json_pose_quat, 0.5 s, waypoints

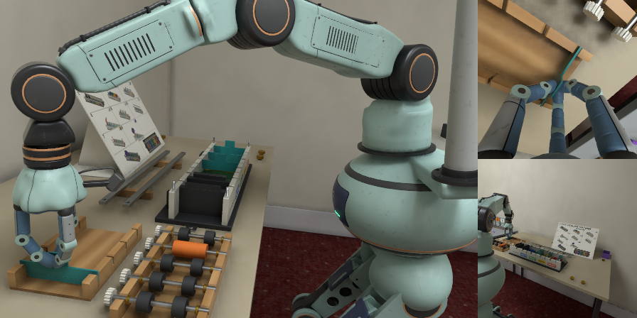R 536 401 52, 0 0 -100, 1 100 0, 0, tips 0 -9 146, 6 4 145, -5 4 146. Base. Camera 222 853 368, 10 -96 -28, -99 -12 7
{"arm": {"position": [0.536, 0.401, 0.052], "rotation": [0.000, 0.004, 1.000, 0.002], "gripper": 0.000, "thumb": [0.000, -0.009, 0.146], "index": [0.006, 0.004, 0.145], "middle": [-0.005, 0.004, 0.146]}, "base": [0.000, 0.000, 0.000]}

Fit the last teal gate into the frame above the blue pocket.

{"arm": {"position": [0.535, 0.398, 0.079], "gripper": 0.018, "thumb": [0.000, 0.012, 0.133], "index": [-0.016, -0.009, 0.127], "middle": [0.018, -0.011, 0.126]}}
